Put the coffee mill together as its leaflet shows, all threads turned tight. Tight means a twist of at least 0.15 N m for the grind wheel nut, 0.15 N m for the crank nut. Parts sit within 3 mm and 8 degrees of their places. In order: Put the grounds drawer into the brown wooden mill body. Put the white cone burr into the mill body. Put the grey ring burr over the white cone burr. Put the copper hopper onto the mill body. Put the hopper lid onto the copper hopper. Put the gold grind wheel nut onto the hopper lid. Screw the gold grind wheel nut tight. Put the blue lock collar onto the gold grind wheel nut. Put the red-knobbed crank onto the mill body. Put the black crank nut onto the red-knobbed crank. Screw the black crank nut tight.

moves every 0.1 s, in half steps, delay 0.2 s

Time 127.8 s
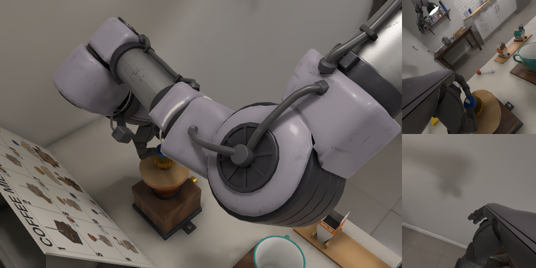C545 R640574501500600500448500585096t515488623i526605624m505606625r484606622l460602603e713477452 L485632367500600500417500444012t516474608i522437609m505455564r488458558l472461552e516564300

L500508500
L500508500
L500506500
L500506500
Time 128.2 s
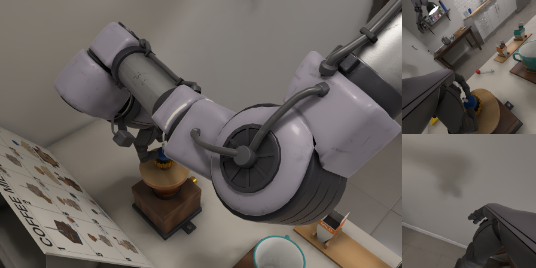C545 R640574501500600500448500585096t515488623i526605624m505606625r484606622l460602603e713477452 L485634367500600500417500444012t516474608i522437609m505455564r488458558l472461552e517565301

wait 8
L500500500t500498500i500503499
L500498500t500499500i500501500
Lt500501500i500499500
hold
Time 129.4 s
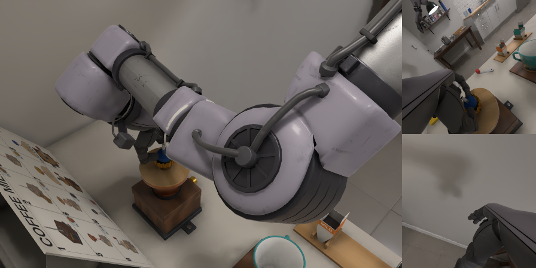C545 R640574501500600500448500585096t515488623i526605624m505606625r484606622l460602603e713477452 L485635367500600500417500444013t516474608i522437609m505455564r488458558l472461552e517565302

Lt500501499i500499499
Lt500502500
Lt500505500i500496500
Lt500507500i501491500m500501504r500501503l500501503
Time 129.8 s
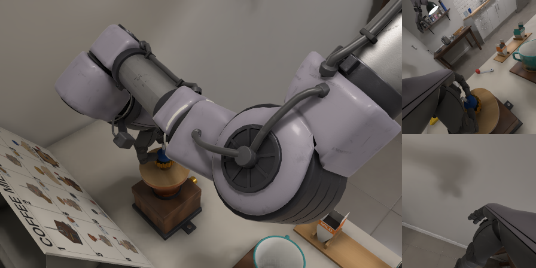C545 R640574501500600500448500585096t515488623i526605624m505606625r484606622l460602603e713477452 L485634367500600500417500444015t516475608i522435609m505455564r488458558l472461552e517565301

Lt500505500m500500506r500501505l500501505
Lt500502500m500500506r500501506l500502505
L500496500m500500505r500501505l500501504
L500482500t500499500m500501504l500500503
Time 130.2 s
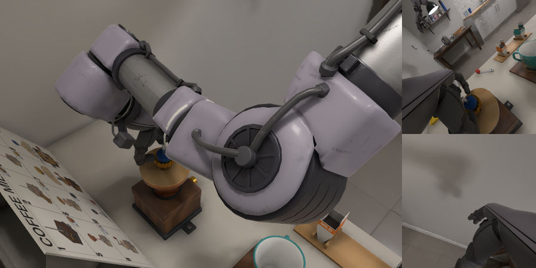C545 R640574501500600500448500585096t515488623i526605624m505606625r484606622l460602603e713477452 L485634367500600500417500444025t516482608i523428609m505456568r489459560l473462555e517565301

L500466500r500500502l500500502
L500460500
L500466500m500500501
L500482500
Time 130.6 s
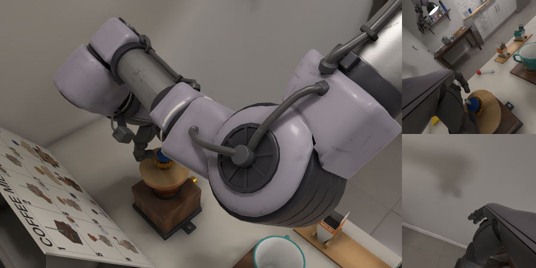C545 R640574501500600500448500585096t515488623i526605624m505606625r484606622l460602603e713477452 L485631367500600500417500444025t516481608i523426609m505457573r489460565l473462559e516563299

L500494500
hold
hold
Li500500501
